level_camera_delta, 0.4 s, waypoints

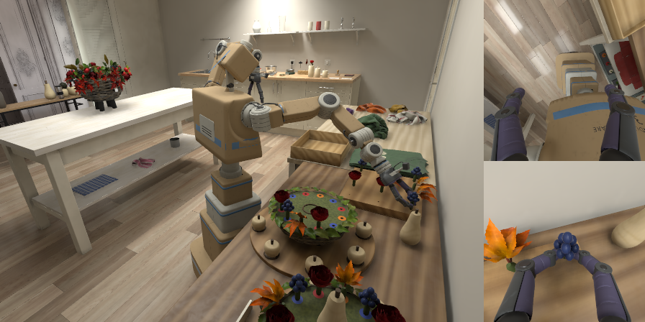R 610 589 857, 48 64 -60, -79 0 -62, 5, tips 0 -9 145, 0 12 146. L 66 333 1599, 0 100 0, 48 0 -88, 126, tips 0 75 146, 0 -74 147. Base. Camera 648, -2 42 91, 100 4 0

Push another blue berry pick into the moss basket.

R500487500500500500495t500512495i500482492 L500500500 B500500500
